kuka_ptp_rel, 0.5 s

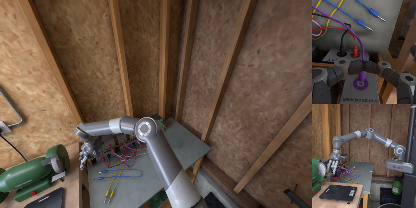R joints -18 59 56 72 -76 79 -67, 537 518 149, 10 7 -99, -50 87 1, 0, tips 0 -13 159, 30 95 176, 0 8 161, -30 94 176. Torso joints 751. Base. Camera 29 146 846, 86 -9 -49, -11 -99 0

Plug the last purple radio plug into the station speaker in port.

PTP_REL {A1 -0.88, A2 1.02, A3 -0.61, A4 -2.90, A5 -0.51, A6 -1.09, A7 -1.61}
